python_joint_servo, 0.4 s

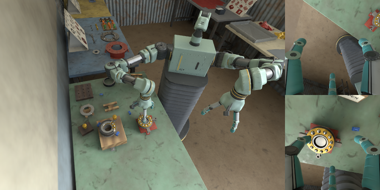R joints 79 54 -71 118 -136 127 4, 433 -267 97, 0 0 -100, -97 -23 0, 124, tips 0 -69 147, 61 35 147, -61 35 147. L joints 122 18 -101 68 -106 126 -84, 543 108 331, 0 0 -100, 0 -100 0, 142, tips 0 82 147, 71 -41 147, -71 -41 147. Torso joints 341. Base. Camera 1014 -247 928, -66 -4 -75, -15 99 7
right.servo_j([1.383, 0.941, -1.246, 2.058, -2.376, 2.210, 0.077])
right.gripper.move(0.124)
right.move_thumb(0.000, -0.069, 0.147)
right.move_index(0.061, 0.035, 0.147)
right.move_middle(-0.061, 0.035, 0.147)
left.servo_j([2.136, 0.309, -1.754, 1.187, -1.853, 2.206, -1.472])
left.gripper.move(0.142)
left.move_thumb(0.000, 0.082, 0.147)
left.move_index(0.071, -0.041, 0.147)
left.move_middle(-0.071, -0.041, 0.147)
torso.move(0.341)
base.move(0.000, 0.000, 0.000)

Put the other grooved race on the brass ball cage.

right.servo_j([1.494, 1.152, -1.265, 1.925, -2.331, 2.252, -0.118])
right.gripper.move(0.113)
right.move_thumb(0.000, -0.063, 0.147)
right.move_index(0.056, 0.033, 0.147)
right.move_middle(-0.057, 0.033, 0.146)
